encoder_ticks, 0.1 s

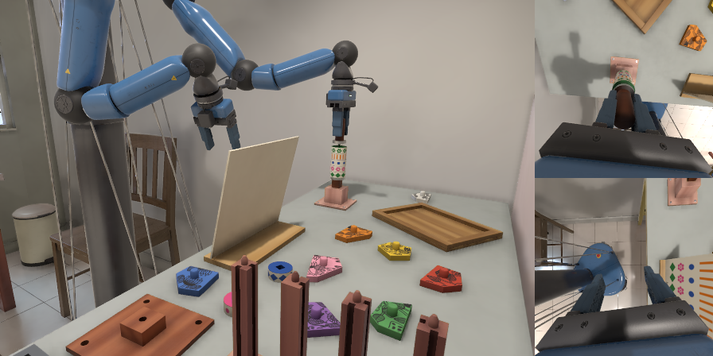R joints -1 -23 137 25 -105 115, 304 -124 211, 12 40 -91, 96 -28 0, 69. L joints -15 37 69 0 -106 165, 624 65 231, 0 0 -100, -51 -86 0, 28. Torso joints 803. Base. Camera 527 -995 346, -11 96 -24, 99 12 0
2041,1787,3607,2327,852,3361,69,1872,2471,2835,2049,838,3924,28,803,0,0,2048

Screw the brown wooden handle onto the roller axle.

2041,1787,3607,2327,852,3361,69,1872,2470,2831,2049,844,3924,0,803,0,0,2048
